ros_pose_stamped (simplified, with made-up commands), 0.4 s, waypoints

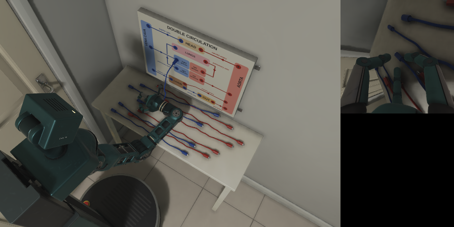R 517 187 32, -6 82 -57, 4 -57 -82, 36, tips 0 -26 152, 24 14 152, -22 13 152. Base. Camera 30 -455 1262, 37 33 -87, 64 -76 -2
pose: {position: {x: 0.5168, y: 0.1871, z: 0.0317}, orientation: {x: -0.886, y: -0.034, z: 0.018, w: 0.462}}
gripper: {position: 0.0359}
thumb: {thumb_x: 0.0000, thumb_y: -0.0259, thumb_z: 0.1525}
index: {index_x: 0.0237, index_y: 0.0137, index_z: 0.1523}
middle: {middle_x: -0.0221, middle_y: 0.0127, middle_z: 0.1524}
base: {forward: 0.0000, left: 0.0000, turn_left: 0.000}

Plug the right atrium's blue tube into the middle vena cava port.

pose: {position: {x: 0.5172, y: 0.1944, z: 0.0195}, orientation: {x: -0.885, y: -0.046, z: 0.024, w: 0.462}}
gripper: {position: 0.0278}
thumb: {thumb_x: 0.0000, thumb_y: -0.0235, thumb_z: 0.1523}
index: {index_x: 0.0208, index_y: 0.0116, index_z: 0.1521}
middle: {middle_x: -0.0212, middle_y: 0.0121, middle_z: 0.1518}
base: {forward: -0.0001, left: 0.0000, turn_left: 0.000}
